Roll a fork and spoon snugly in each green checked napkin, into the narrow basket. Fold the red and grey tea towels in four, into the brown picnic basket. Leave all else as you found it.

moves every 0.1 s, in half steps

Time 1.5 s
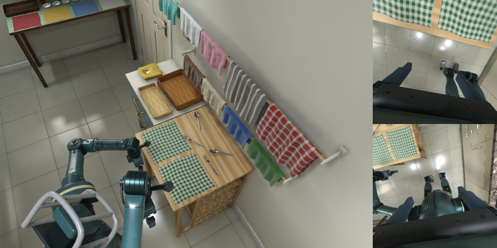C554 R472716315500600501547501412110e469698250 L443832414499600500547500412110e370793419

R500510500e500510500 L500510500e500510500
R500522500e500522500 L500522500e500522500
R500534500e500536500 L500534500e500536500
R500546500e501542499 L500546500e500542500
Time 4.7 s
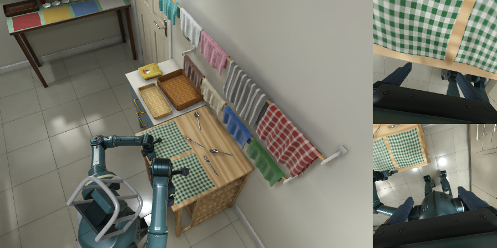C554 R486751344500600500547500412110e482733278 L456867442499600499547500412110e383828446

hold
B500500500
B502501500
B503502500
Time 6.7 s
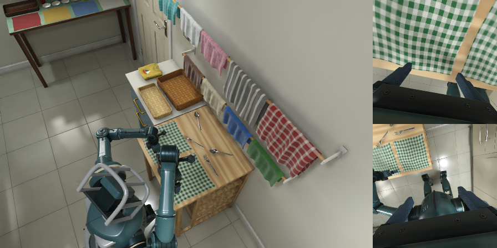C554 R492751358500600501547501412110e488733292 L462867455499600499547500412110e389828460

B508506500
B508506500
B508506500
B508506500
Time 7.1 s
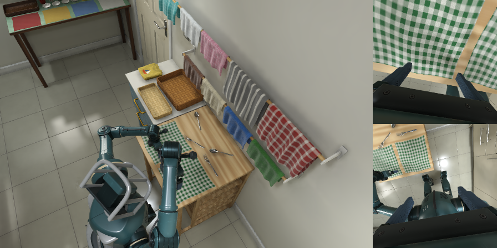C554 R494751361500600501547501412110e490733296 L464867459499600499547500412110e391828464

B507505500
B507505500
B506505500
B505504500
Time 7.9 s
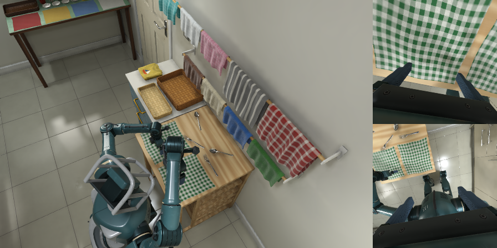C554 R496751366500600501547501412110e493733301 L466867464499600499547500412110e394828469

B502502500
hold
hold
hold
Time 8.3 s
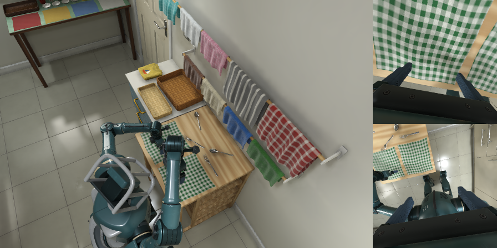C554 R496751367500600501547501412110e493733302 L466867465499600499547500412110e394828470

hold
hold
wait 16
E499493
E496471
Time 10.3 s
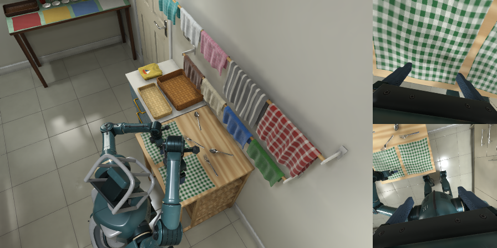C554 R496751367500600501547501412110e493733302 L467867465499600499547500412110e394828470

E492444
E489425
E489428
E493451
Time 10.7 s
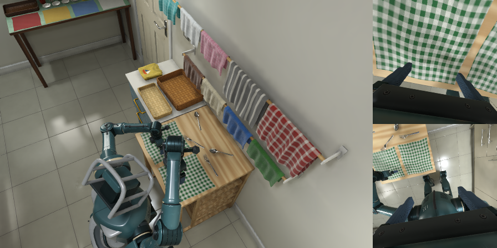C554 R496751367500600501547501412110e493733302 L467867465499600500547500412110e394828470

hold
hold
hold
hold
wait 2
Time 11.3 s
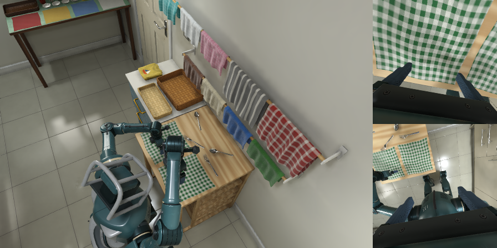C554 R496751367500600501547501412110e493733302 L467867465499600499547500412110e394828470

L503498497500514500500
L507496493500526500500
L514494485500532500500e518502504
L522492480500534500500e524500506
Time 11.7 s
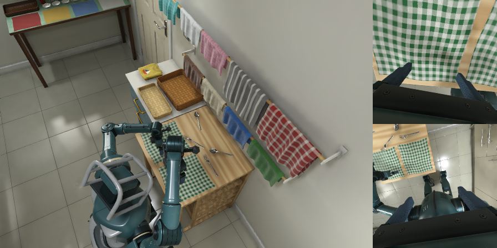C554 R496751367500600501547501412110e493733302 L467866464499600500537500407110e396828470

L528490474500534500500e531500508
L532490469500532500500e540502507
L536488462500532500500e544498509
L538486459500532500500e551498507
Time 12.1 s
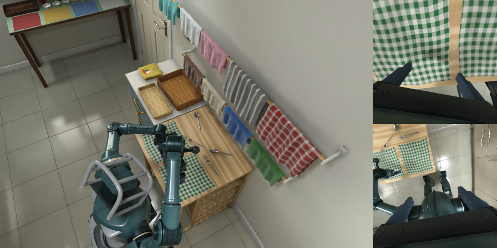C554 R496751367500600501547500412110e493733302 L475864457499600500510500400110e404828472

L544486456500532500500e557494507
L547488453499532499500e558490505
L547488451500532497500e560484504
L547488451501532499500e565482501
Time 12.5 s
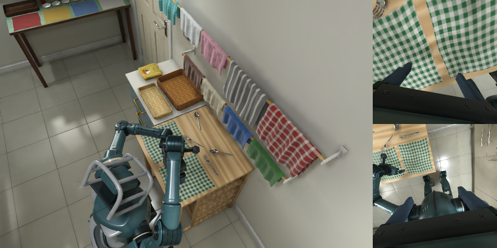C554 R496751367500600501547500412110e493733302 L484861447500600500486500401110e416826473

L548488449500532500500e566480499
L548490446500532500500e566476497
L547494448500532500500e563478494
L544496451499532499500e559480490
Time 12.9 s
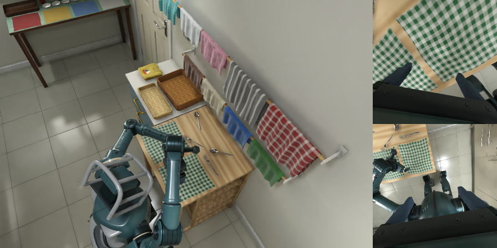C554 R496751367500600501547501412110e493733302 L494859436500600501463500407110e431821472

L545502446499532499500e562490484
L549508439500534500500e569502477
L555516431500534500500e578510467
L560520425500532500500
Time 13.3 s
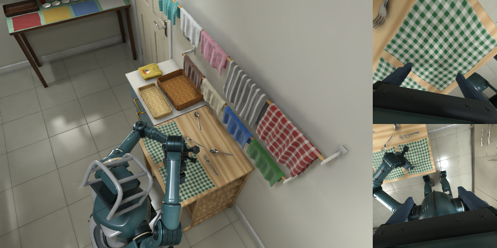C554 R496751367500600501547500412110e493733302 L504861424500600500441500419110e445821467

L561524420500532500500
L559526423500534500500
L552526431500534497500
L546524439500532497500
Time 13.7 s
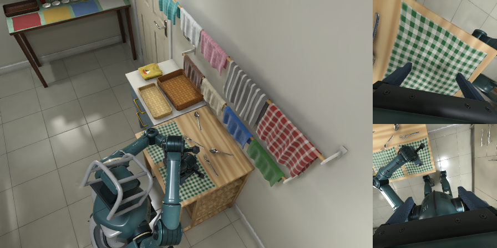C554 R496751367500600501547500412110e493733302 L517866407499600500423500436110e462824457

L534518455499532499500
L523512470500530500500
L511506486500518500500
L504500496
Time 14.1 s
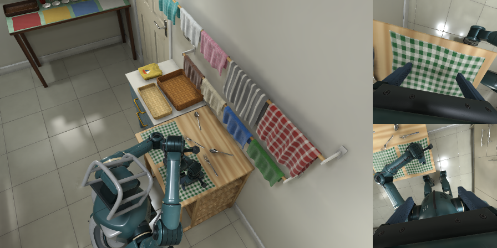C554 R496751367500600501547501412110e493733302 L522869400500600500412500452110e468824451

hold
hold
L500512500
L500524500
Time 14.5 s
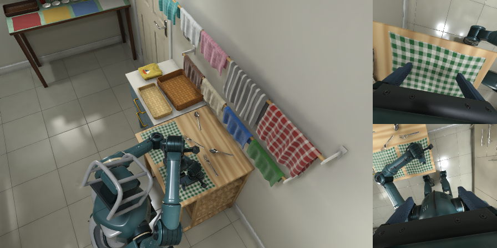C554 R496751367500600501547501412110e493733302 L522871400500600500412500453110e467825451

L499530501
L499528501
L500528500
L500526500
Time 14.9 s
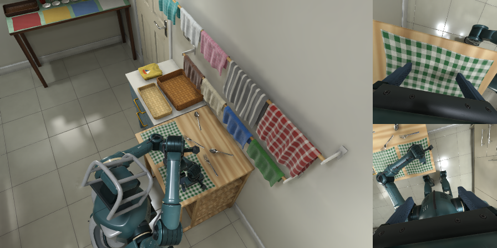C554 R496751367500600501547501412110e493733302 L522877400500600500412500452110e467828451

L500518500500502500500
hold
hold
hold
L500504500
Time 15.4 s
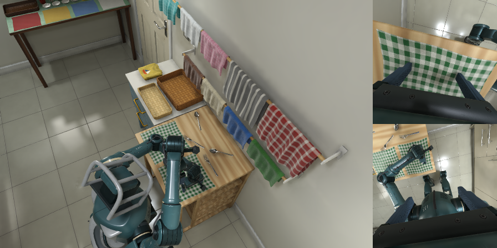C554 R496751367500600501547501412110e493733302 L522878401500600500412500453110e466829451

L500510500
L500510500
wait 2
L500504500
L500506500
hold
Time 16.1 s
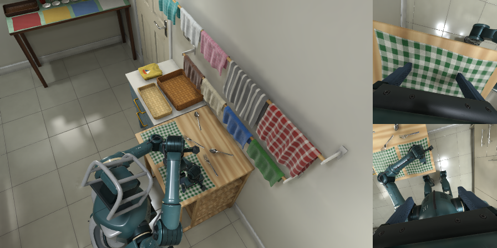C554 R496751367500600501547501412110e493733302 L522879400499600499412499453110e466829450

hold
L504506493
L508506486
L509506481
L511506480
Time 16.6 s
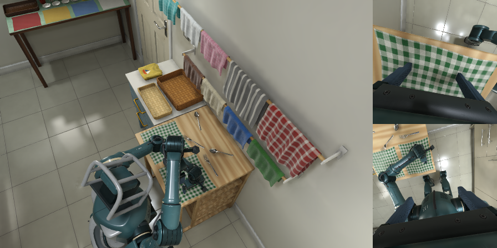C554 R496751367500600501547501412110e493733302 L523879398499600500412499453110e468829449

L511506480
L509504481
L511504480
L511504480
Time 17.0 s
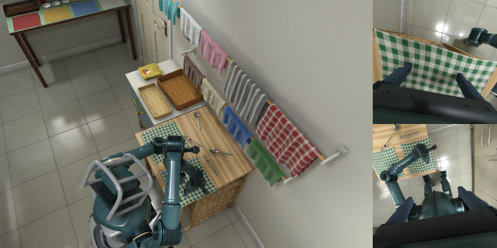C554 R496751367500600501547501412110e493733302 L525879394499600500412499453110e471830445

L509504481
L509504481
L511504480e512494487
L511504483
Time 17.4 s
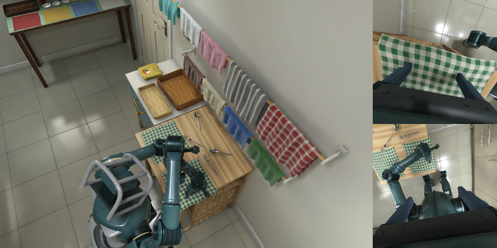C554 R496751367500600501547501412110e493733302 L527879390499600500412499453110e473829442

L507504490
hold
hold
hold
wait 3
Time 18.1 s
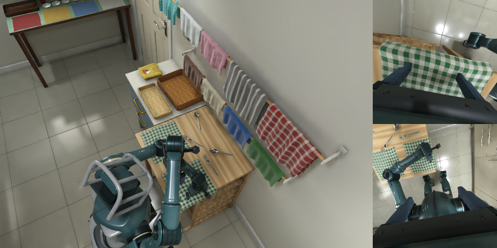C554 R496751367500600501547501412110e493733302 L528879389499600500412499453110e474829441

L500494503501498499496
L500482506501498499490
L503466511501500499497
L503458517
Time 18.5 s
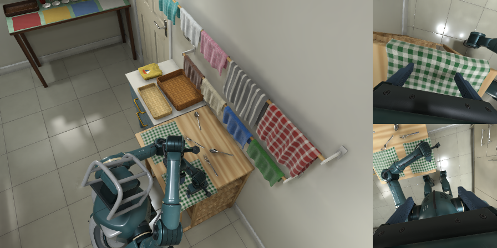C554 R496751367500600501547501412110e493733302 L529874391500600500412500453103e474827442

L503460520
L505468524499498499490
L511480529493490493500
L517490538488480486484
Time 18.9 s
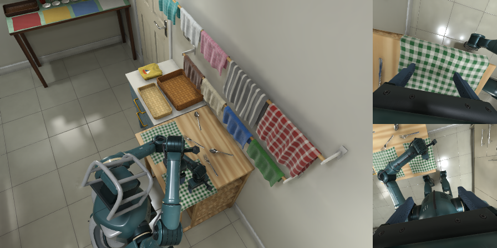C554 R496751367500600501547501412110e493733302 L530869395502600498413501451094e473824445

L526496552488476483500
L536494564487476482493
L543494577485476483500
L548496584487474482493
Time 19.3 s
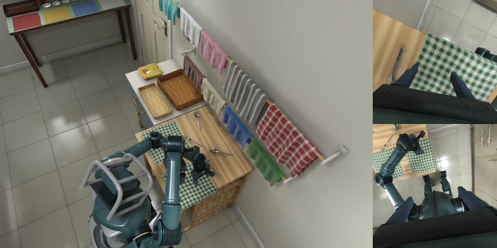C554 R496751367500600501547501412110e493733302 L538867410517598489425506434076e465826453

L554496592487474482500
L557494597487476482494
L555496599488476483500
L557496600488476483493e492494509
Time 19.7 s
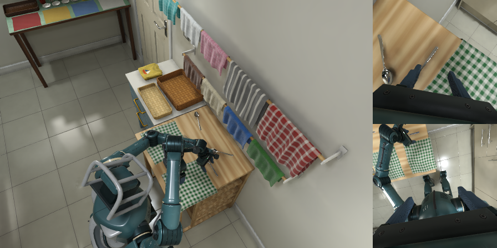C554 R496751367500600501547501412110e493733302 L550867431531594485440507421063e461827456

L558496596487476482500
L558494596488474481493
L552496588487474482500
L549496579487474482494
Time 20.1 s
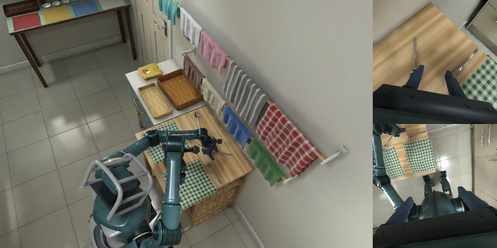C554 R496751367500600501547501412110e493733302 L562866451546587483456505410049e461826456

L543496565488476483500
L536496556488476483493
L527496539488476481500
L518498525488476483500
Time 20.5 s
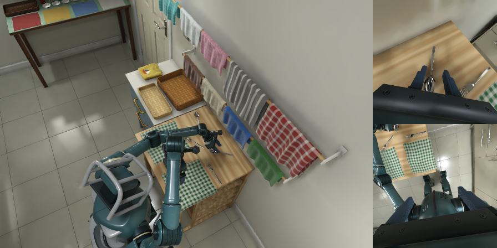C554 R496751367500600501547501412110e493733302 L568865461560579485473501404040e463827455

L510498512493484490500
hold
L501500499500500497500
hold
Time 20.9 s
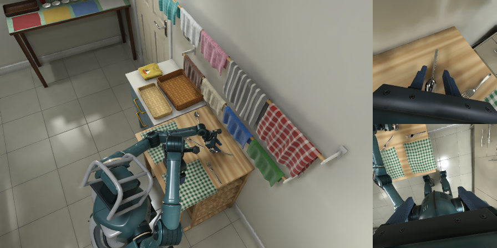C554 R496751367500600501547501412110e493733302 L569865462563576486478500402040e461828455

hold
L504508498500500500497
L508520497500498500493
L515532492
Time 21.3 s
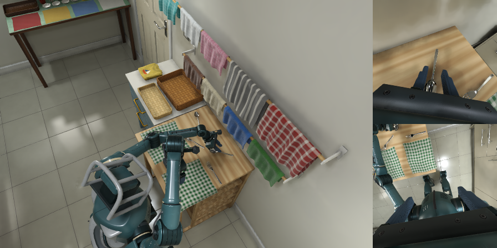C554 R496751367500600501547501412110e493733302 L571868462563576486479500402033e462829454

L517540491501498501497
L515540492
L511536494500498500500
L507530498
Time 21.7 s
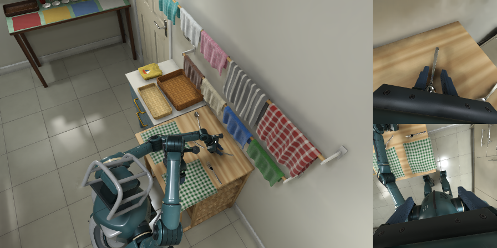C554 R496751367500600501547501412110e493733302 L573875460563577487479500402030e466831450

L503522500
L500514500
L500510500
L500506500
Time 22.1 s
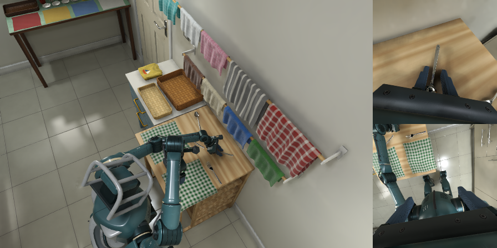C554 R496751367500600501547501412110e493733302 L574878460563576487480500402030e466833449

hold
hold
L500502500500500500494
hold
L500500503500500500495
